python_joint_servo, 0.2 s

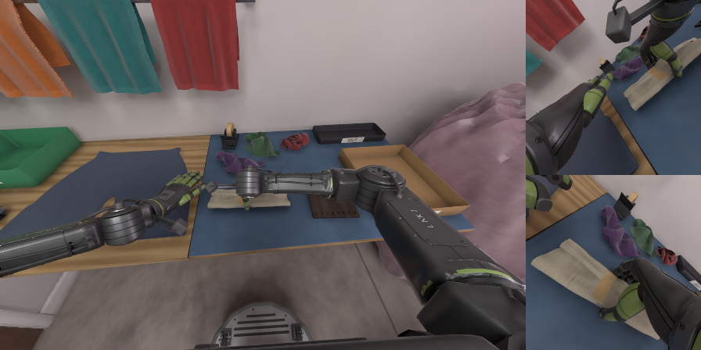R joints 72 13 -92 96 36 -81 86, 496 37 814, -1 1 -100, 100 3 -1, 63, tips 15 4 124, 21 83 125, 4 82 125, -13 81 122, -28 90 109. L joints 68 72 -92 135 15 -52 75, 436 211 867, 29 -8 -95, -93 23 -30, 30, tips 56 -104 74, 26 -144 97, 4 -154 102, -18 -145 97, -40 -125 83. Torso joints 374. Base. Head -3 46. Camera 103 -2 1343, 69 -4 -72, -5 -100 0
right.servo_j([1.265, 0.231, -1.600, 1.669, 0.627, -1.418, 1.498])
right.gripper.move(0.063)
right.move_thumb(0.015, 0.004, 0.124)
right.move_index(0.021, 0.083, 0.125)
right.move_middle(0.004, 0.082, 0.125)
right.move_ring(-0.013, 0.081, 0.122)
right.move_little(-0.028, 0.090, 0.109)
left.servo_j([1.189, 1.258, -1.610, 2.356, 0.268, -0.906, 1.314])
left.gripper.move(0.030)
left.move_thumb(0.056, -0.104, 0.074)
left.move_index(0.026, -0.144, 0.097)
left.move_middle(0.004, -0.154, 0.102)
left.move_ring(-0.018, -0.145, 0.097)
left.move_little(-0.040, -0.125, 0.083)
torso.move(0.374)
base.move(0.000, 0.000, 0.000)
head.move(-0.051, 0.805)

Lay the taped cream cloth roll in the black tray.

right.servo_j([1.281, 0.240, -1.583, 1.679, 0.647, -1.428, 1.483])
right.gripper.move(0.048)
right.move_thumb(0.015, 0.023, 0.123)
right.move_index(0.020, 0.071, 0.124)
right.move_middle(0.004, 0.079, 0.125)
right.move_ring(-0.012, 0.078, 0.122)
right.move_little(-0.027, 0.090, 0.109)
left.gripper.move(0.029)
left.move_thumb(0.055, -0.104, 0.074)
left.move_middle(0.004, -0.153, 0.101)
